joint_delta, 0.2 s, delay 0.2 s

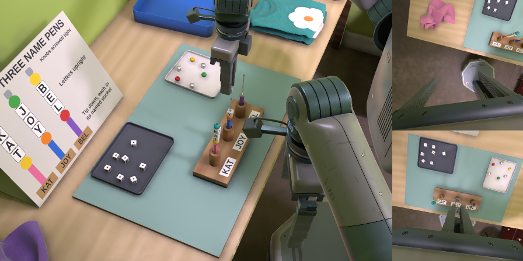R joints 119 30 -105 122 -68 78 -74, 468 -97 223, 0 0 -100, -34 -94 0, 14. L joints 132 62 -94 133 127 -101 73, 363 300 332, 0 0 -100, 0 -100 0, 128. Torso joints 624. Base. Camera 513 771 1098, 2 -64 -77, -100 -3 0

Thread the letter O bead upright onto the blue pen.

R492498496508490492510497 B500500500
